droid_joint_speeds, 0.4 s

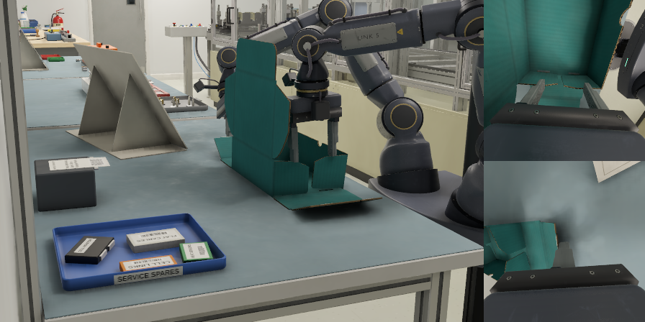R joints 23 24 3 83 9 67 -22, 503 -321 34, 16 45 -88, -1 -89 -46, 0. L joints -11 31 19 81 -25 83 -54, 469 86 87, -6 0 -100, -100 -1 6, 77. Torso joints 389. Base. Camera 1065 1224 397, -35 -90 -25, -93 36 0

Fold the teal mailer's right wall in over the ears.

[-0.18, -0.32, 0.10, 0.15, 0.12, -0.07, 0.26, 1.00, 0.00, 0.00, 0.00, 0.00, 0.00, 0.00, 0.00, 0.29, 0.000, 0.000, 0.000, 0.000]
